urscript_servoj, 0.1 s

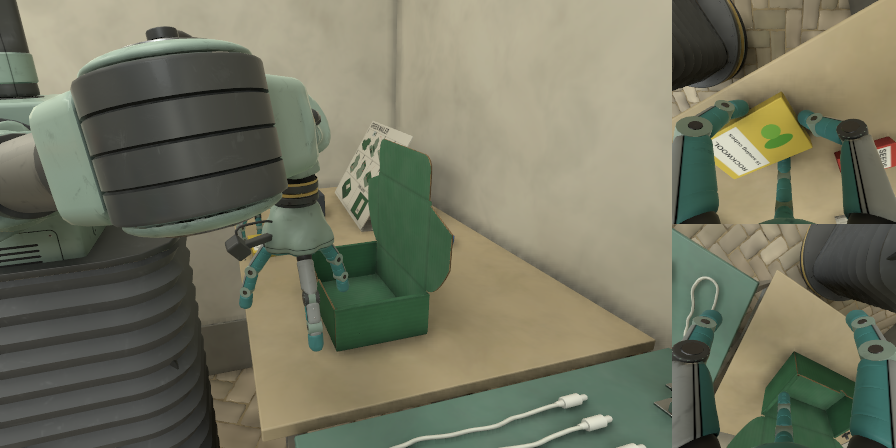R joints 109 53 -106 130 -112 99 134, 376 -233 141, 0 0 -100, 0 100 0, 142, tips 0 -82 147, 71 41 147, -71 41 147. L joints 79 71 -94 120 -129 96 113, 385 364 17, 0 0 -100, -3 100 0, 72, tips 0 27 147, 45 -27 147, -45 -26 147. Torso joints 313. Base. Camera 287 -734 441, 26 90 -34, 96 -28 -3
servoj([1.9042, 0.9317, -1.8414, 2.2709, -1.9523, 1.7360, 2.3420]) # right
rq_move(0) # right
set_thumb([0.000, -0.082, 0.147]) # right
set_index([0.071, 0.041, 0.147]) # right
set_middle([-0.071, 0.041, 0.147]) # right
servoj([1.3845, 1.2424, -1.6329, 2.0982, -2.2558, 1.6747, 1.9708]) # left
rq_move(127) # left
set_thumb([0.000, 0.027, 0.147]) # left
set_index([0.045, -0.027, 0.147]) # left
set_middle([-0.045, -0.026, 0.147]) # left
set_torso([0.313])
set_base([0.000, 0.000, 0.0000])

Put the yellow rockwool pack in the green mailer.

rq_move(1) # right
rq_move(134) # left
set_thumb([0.000, 0.021, 0.147]) # left
set_index([0.045, -0.026, 0.146]) # left
